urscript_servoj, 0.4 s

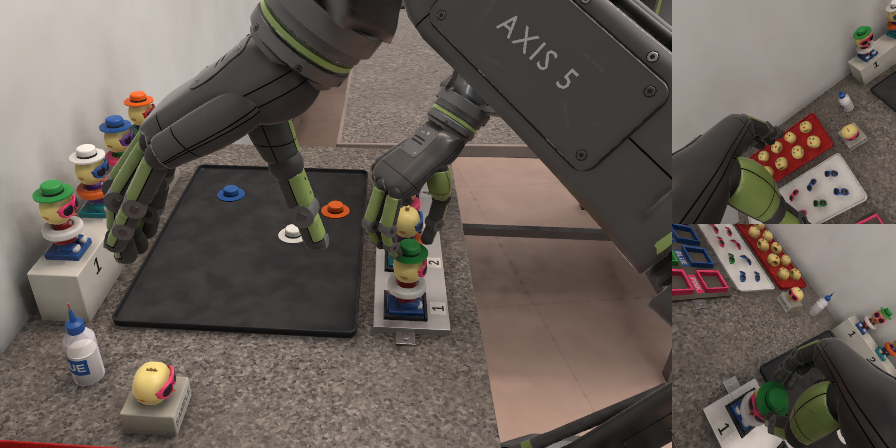R joints 95 22 -107 129 45 -69 90, 358 29 114, -1 2 -100, 86 51 1, 33, tips 15 22 124, 24 71 125, 6 70 125, -10 41 59, -22 41 53. L joints 87 64 -60 108 72 -89 40, 498 309 302, 0 0 -100, -100 0 0, 96, tips 15 12 123, 21 -106 124, 4 -106 125, -13 -107 122, -28 -104 102. Torso joints 406. Base. Camera 398 653 530, 7 -84 -54, -100 -8 0
servoj([1.6584, 0.3772, -1.8687, 2.2521, 0.7861, -1.2109, 1.5691]) # right
rq_move(167) # right
set_thumb([0.015, 0.022, 0.124]) # right
set_index([0.024, 0.071, 0.125]) # right
set_middle([0.006, 0.070, 0.125]) # right
set_ring([-0.010, 0.041, 0.059]) # right
set_little([-0.022, 0.041, 0.053]) # right
servoj([1.5142, 1.1121, -1.0408, 1.8903, 1.2576, -1.5536, 0.7003]) # left
rq_move(0) # left
set_thumb([0.015, 0.012, 0.123]) # left
set_index([0.021, -0.106, 0.124]) # left
set_middle([0.004, -0.106, 0.125]) # left
set_ring([-0.013, -0.107, 0.122]) # left
set_little([-0.028, -0.104, 0.102]) # left
set_torso([0.406])
set_base([0.000, 0.000, 0.0000])

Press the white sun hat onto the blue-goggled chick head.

servoj([1.7212, 0.5120, -1.8731, 2.2091, 0.8796, -1.1321, 1.4518]) # right
rq_move(166) # right
set_middle([0.006, 0.071, 0.125]) # right
set_ring([-0.010, 0.040, 0.064]) # right
set_little([-0.022, 0.040, 0.057]) # right
servoj([1.5109, 1.1125, -1.0424, 1.8924, 1.2551, -1.5504, 0.7022]) # left
set_torso([0.408])
set_base([0.000, 0.000, 0.0003])
